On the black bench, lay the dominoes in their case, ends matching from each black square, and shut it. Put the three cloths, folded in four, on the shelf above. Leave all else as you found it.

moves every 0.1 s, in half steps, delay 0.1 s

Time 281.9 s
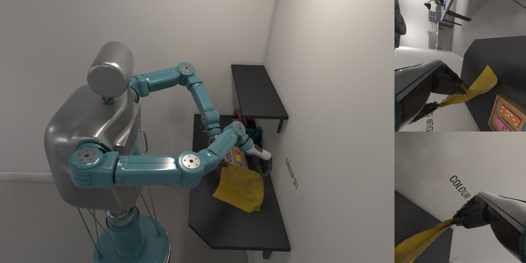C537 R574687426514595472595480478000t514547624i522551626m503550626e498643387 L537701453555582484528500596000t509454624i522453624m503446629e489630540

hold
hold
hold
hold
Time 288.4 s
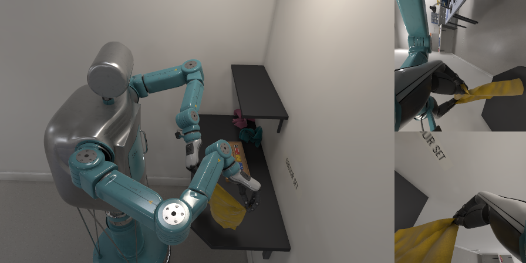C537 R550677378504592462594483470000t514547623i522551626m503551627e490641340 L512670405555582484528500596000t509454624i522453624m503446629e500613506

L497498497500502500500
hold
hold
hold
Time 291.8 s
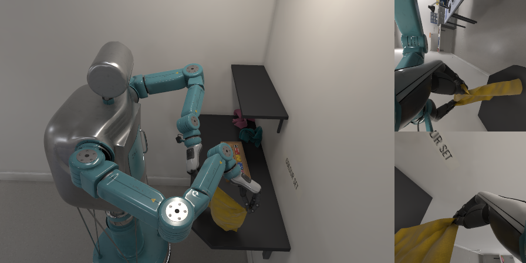C537 R553684381503592462594484470000t514547623i522551626m503551627e491643343 L513678408555582484528500596000t509454624i522453624m503446629e501619507

R516512526 L517518528
R517510528 L516516526
R517506528 L515514528
R517504528 L515514528
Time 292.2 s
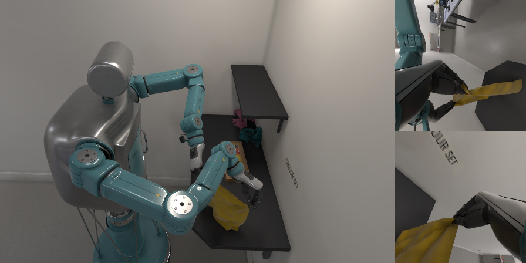C537 R556686387503592462594484470000t514547623i522551626m503551627e494644349 L516682413555582484528500596000t509454624i522453624m503446629e500621513

R518504529 L516512530e494496525
R516504530 L518510529
R516504530 L518510529
R517504528501500497500 L516510530
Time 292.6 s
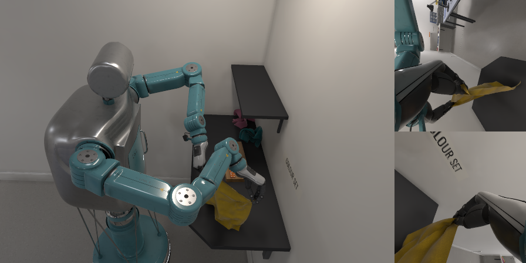C537 R560687393503592462594485470000t514547623i522551626m503551627e496645356 L520684420555582484528500596000t509454624i522453624m503446629e499621518

R517506528 L516510530
R515508528 L518510529
R515510528e507496534 L518514529
R514514527 L515514528
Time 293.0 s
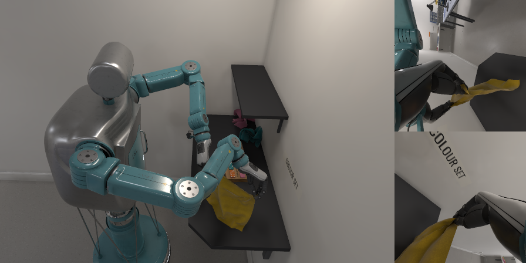C537 R563688399504593462594484470000t514547623i522551626m503551627e498646363 L523687426555582484528500596000t509454624i522453624m503446629e497621523

R516514526 L515516528
R514516527 L515518528
R514516527504496498500 L515518528
R513516525506494495500 L514518527
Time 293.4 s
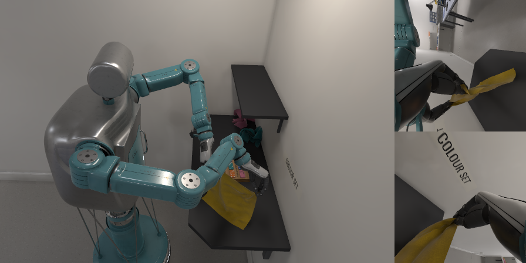C537 R566692405504593462594484470000t514547623i522551626m503551627e499646371 L527690432555582484528500596000t509454624i522453624m503446629e495621527

R512516521509492491500 L514520527
R510518522511492491500 L513520525
R510520522511490491500 L513520525
R511518524511490491500 L512520527
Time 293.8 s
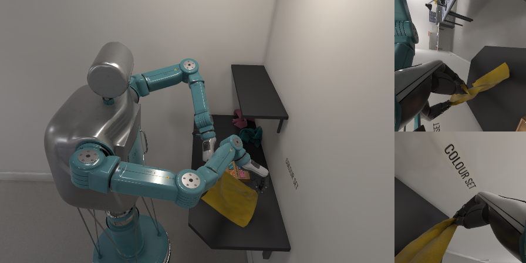C537 R569695410510594469595481474000t514547623i522551626m503551627e498648372 L530694438555582484528500596000t509454624i522453624m503446629e494621530

R510520522511490491500 L511520526
R510522522509492491500 L513522525
R511524519 L512524523
R511526519 L512526521
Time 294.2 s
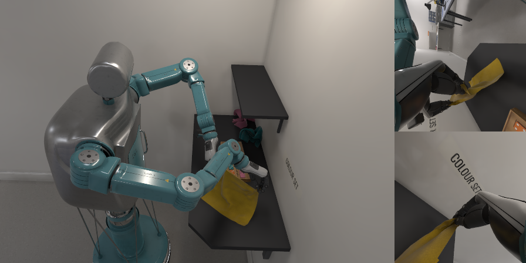C537 R572700416518595477595477478000t514547623i522551626m503551627e497652372 L532699443555582484528500596000t509454624i522453624m503446629e493621531

R509526520 L512528521
R509526520 L509528520
R510526517 L509528520
R510526517 L511526519
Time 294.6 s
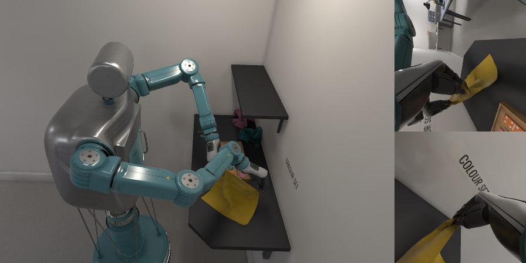C537 R574705420519596477595476479000t514547623i522551626m503551627e497654378 L535705448555582484528500596000t509454624i522453624m503446629e494622531

R508520514 L509522516
R505514511 L505516511
R502508505 L503508507
R501502502
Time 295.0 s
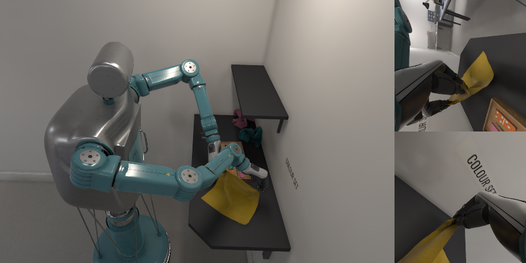C537 R575710423519596477595476479000t514547623i522551626m503551627e496656384 L537710451555582484528500596000t509454624i522453624m503446629e494622530

L500500500
hold
hold
hold
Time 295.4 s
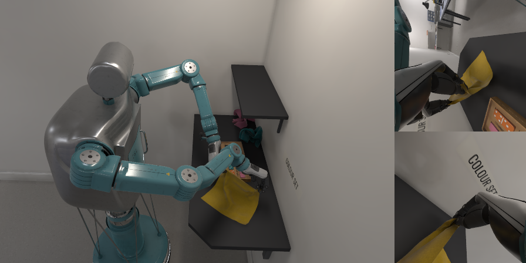C537 R575710423519596477595476479000t513547623i522551626m503551627e496656384 L537710452555582484528500596000t509454624i522453624m503446629e494622530

hold
hold
hold
hold
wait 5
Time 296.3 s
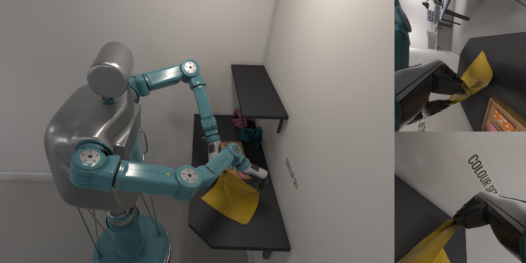C537 R575710423519596477595476479000t514547624i522551626m503551627e496656384 L537710452555582484528500596000t509454624i522453624m503446629e494622530

hold
hold
hold
hold
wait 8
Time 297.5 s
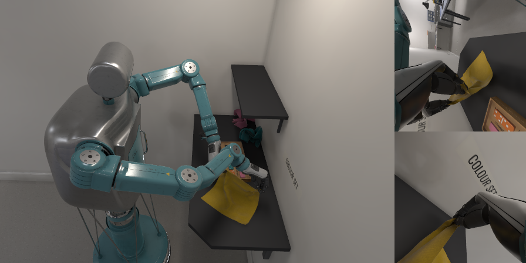C537 R576710423519596477595476479000t514546624i522551626m503551627e496656384 L537710452555582484528500596000t509454624i522453624m503446629e494622530

hold
hold
hold
hold
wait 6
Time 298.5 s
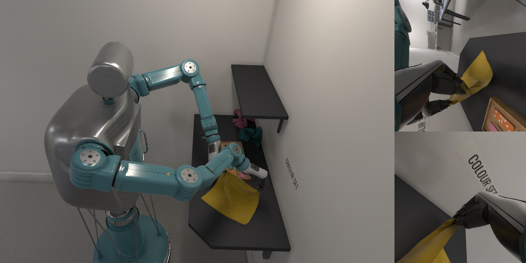C537 R575710423519596477595476479000t514546624i522551626m503550627e496656384 L537710452555582484528500596000t509454624i522453624m503446629e494622530

hold
hold
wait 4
R497502497 L496502495
R491506491503502501500 L490506492
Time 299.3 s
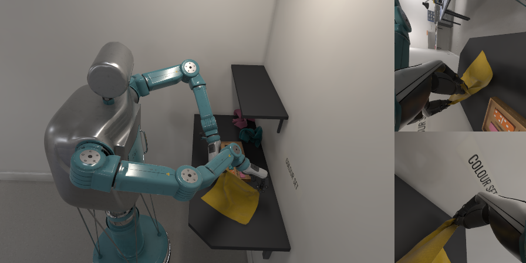C537 R576710423519596477595476479000t514546624i522551626m503550627e496656384 L537710452555582484528500596000t509454624i522453624m503446629e494622530

R485510485503502503500e501500473 L485510487
R481512482503502503500 L482512484
R480512480505502502500 L481512482
R480516480505502502500 L481512482
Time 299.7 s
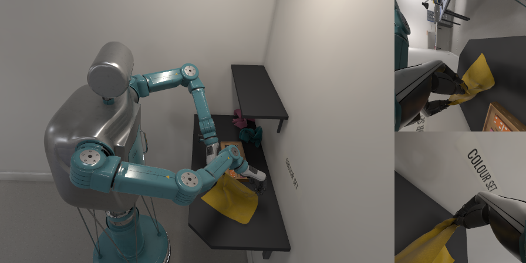C537 R573711421517596479595478477000t514546624i522551626m503550627e496657379 L534712449555582484528500596000t509454624i522453624m503446629e493630533

R482516480505502502500 L483514481499502503500
R485516481505504502500 L484516483500504504500
R487518480506506504500 L486518482502504504500
R485520481506504504500 L487520482502506505500
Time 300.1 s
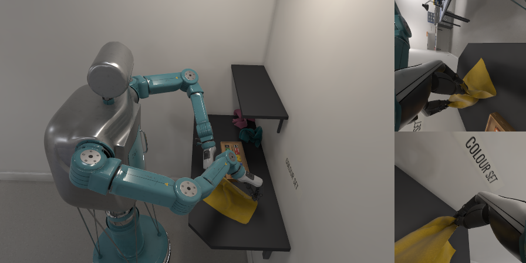C537 R569715416516597482595480474000t514546624i522551626m503551627e495659372 L530715445554583483529500596000t509454624i522453624m503446629e493636533

R488518479506504504500 L488520483502508505500
R487518480508504503500 L489518481502508505500
R487520480508506503500 L487520482501506508500
R487520482506504504500 L488520483501504506500
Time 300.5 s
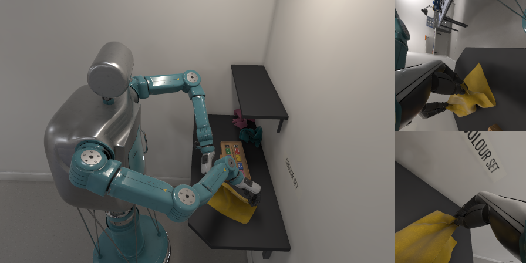C537 R565719412512598487594484470000t514546624i522551626m503551627e493662367 L527719441550585482534500594000t509454624i522454624m503446629e496634527

R489520481506504504500 L488520483502502504500
R487522482509504505500 L486522484
R488520479509504505500 L488522483
R488522479508504503500 L488522483
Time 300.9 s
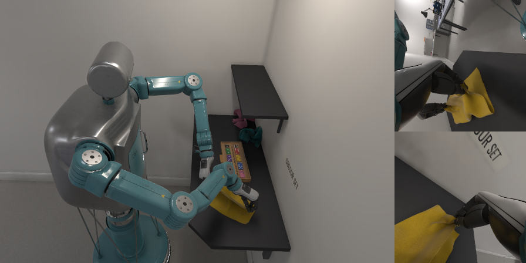C537 R563724408509599492594488467000t514546624i522551626m503550627e491664363 L524724437546587482536500593000t509454624i522454624m503446629e498637522

R487522482508502503500 L488522483
R487524482506502504500e493504479 L489522485
R488522483 L488522483
R491524484 L489522485
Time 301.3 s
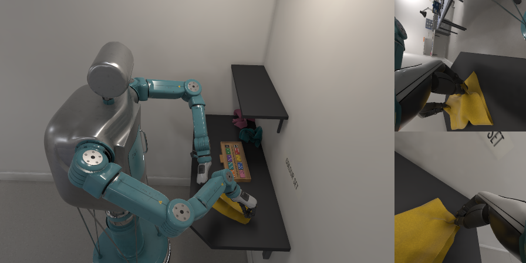C537 R560728404506600497593493464000t514546624i522551626m503550627e489666358 L522728434546587482536500593000t509454624i522454624m503446629e497645522

R492520488 L491518489
R494514492 L495514494
L498508496
R499502498 L499502498
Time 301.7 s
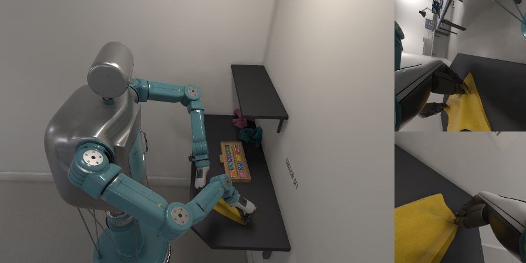C537 R558732402506600497593493464000t514546624i522551626m503550626e488667356 L520732431547587482536500593000t509454624i522454624m503446629e496651521

hold
hold
hold
R497502499 L497500497
R496502495 L495502494
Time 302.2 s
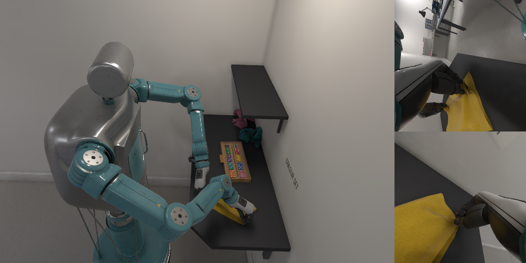C537 R558733401506600497593493464000t514546624i522551626m503550626e488668355 L520733431547587482536500593000t509454624i522454624m503446629e496651521

R494502492 L491502491
R491502491502500499500 L488502488
R492502493 L489502490
R495502494 L492502493
